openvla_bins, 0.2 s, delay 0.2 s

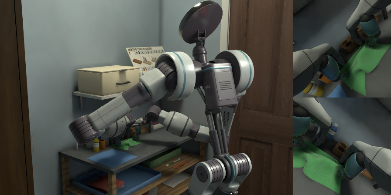R -97 271 2260, -18 92 35, -78 -35 52, 24, tips 21 36 153, 30 80 154, 6 80 154. L -197 289 2145, -20 92 33, 46 39 -80, 24, tips 21 -36 153, 30 -80 154, 6 -80 155. Base. Camera 718, 0 -98 -19

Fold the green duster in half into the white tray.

130 120 126 128 128 128 51 128 128 128 128 128 128 128 128 128 129 120 126 128 128 128 52 128 128 128 128 128 128 128 128 128 128 128 128
